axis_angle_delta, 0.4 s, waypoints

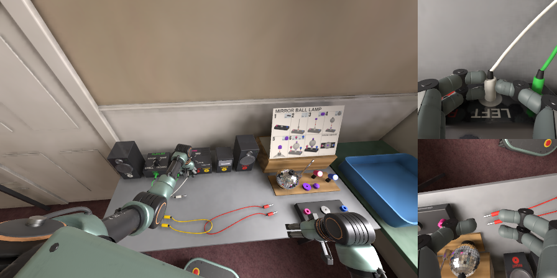R 354 -281 177, 17 4 -98, -25 97 0, 26, tips 0 -22 129, 12 21 130, -12 21 130. L 549 270 33, -1 0 -100, -28 96 0, 10, tips 0 18 129, 12 -9 131, -12 -9 131. Base. Camera 132 21 815, 69 19 -70, 26 -96 0

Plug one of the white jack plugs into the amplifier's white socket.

right position: 0.1 0.0 0.0; gripper: 2.6; thumb: 0.0 0.0 0.0; index: 0.0 0.0 0.0; middle: 0.0 0.0 0.0
left position: 0.1 0.1 0.3; rotation: 0.52 -0.83 0.20 0.2; gripper: 2.8; thumb: 0.0 0.9 0.1; index: 0.0 -1.3 0.0; middle: 0.0 -1.2 0.0
base: 0.0 0.0 0.0
